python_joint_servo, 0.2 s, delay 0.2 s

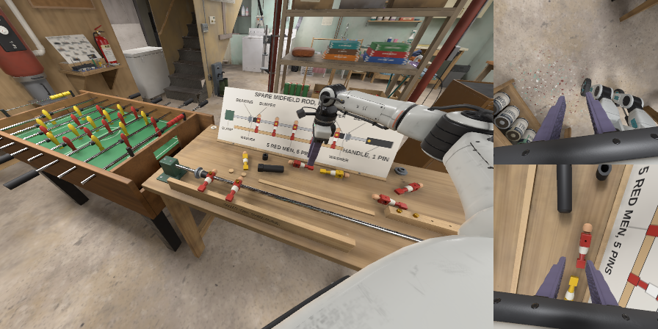R joints 84 62 -87 66 -91 87 -45, 512 -501 907, -1 1 -100, 76 -65 -1, 42. L joints 104 104 -97 130 -82 102 55, 239 418 966, -12 -5 -99, 47 -88 -1, 42. Torso joints 373. Base. Head -25 42. Camera 146 -35 1349, 67 -31 -67, -42 -91 0
right.servo_j([1.469, 1.080, -1.517, 1.154, -1.590, 1.523, -0.791])
right.gripper.move(0.042)
left.servo_j([1.822, 1.821, -1.691, 2.276, -1.433, 1.786, 0.964])
left.gripper.move(0.042)
torso.move(0.373)
base.move(0.000, 0.000, 0.000)
head.move(-0.435, 0.732)

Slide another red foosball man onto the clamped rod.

right.servo_j([1.462, 1.083, -1.515, 1.092, -1.599, 1.513, -0.845])
left.servo_j([1.821, 1.820, -1.692, 2.275, -1.434, 1.786, 0.964])
